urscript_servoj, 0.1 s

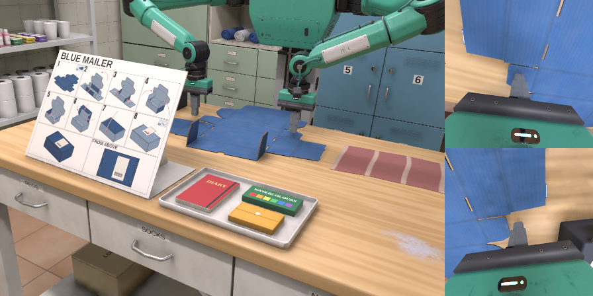R joints 81 47 -109 114 -107 70 69, 482 -211 25, -1 0 -100, 3 -100 0, 0. L joints 88 35 -119 114 76 -63 -96, 474 141 26, 0 0 -100, 2 -100 0, 0. Torso joints 664. Base. Camera 1708 419 468, -85 -36 -39, -41 91 4
servoj([1.4088, 0.8229, -1.9057, 1.9934, -1.8708, 1.2147, 1.2123]) # right
rq_move(255) # right
servoj([1.5411, 0.6127, -2.0720, 1.9840, 1.3200, -1.1075, -1.6842]) # left
rq_move(255) # left
set_torso([0.664])
set_base([0.000, 0.000, 0.0000])

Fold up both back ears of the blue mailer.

servoj([1.3798, 0.8070, -1.9113, 1.9790, -1.8946, 1.1982, 1.2238]) # right
servoj([1.5127, 0.6123, -2.0842, 1.9727, 1.2931, -1.0931, -1.6812]) # left
set_base([0.000, 0.000, 0.0003])
